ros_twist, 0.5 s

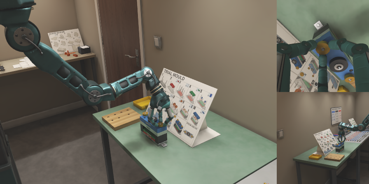R 580 -64 118, -1 1 -100, -45 89 1, 27, tips 0 -22 150, 19 11 150, -19 11 151. Base. Camera 17 -977 746, 41 82 -39, 88 -47 -7

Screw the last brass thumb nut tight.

twist: {linear: {x: 0.000, y: 0.000, z: 0.001}, angular: {x: 0.00, y: 0.00, z: 1.44}}
gripper: {position: 0.026}
thumb: {thumb_x: 0.000, thumb_y: 0.002, thumb_z: 0.001}
index: {index_x: 0.000, index_y: 0.000, index_z: 0.000}
middle: {middle_x: 0.000, middle_y: 0.000, middle_z: 0.000}
cmd_vel: {linear: {x: 0.000, y: 0.000}, angular: {z: 0.000}}
